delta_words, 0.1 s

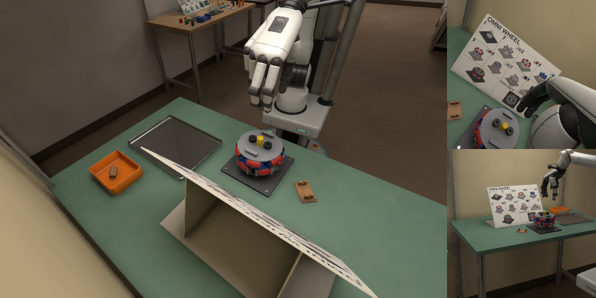R 118 311 508, 0 100 0, -62 0 -78, 79, tips 21 16 176, 34 117 178, 9 117 178, -14 57 94, -31 56 84. Camera 555, -4 71 71, 100 5 0

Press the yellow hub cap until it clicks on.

done
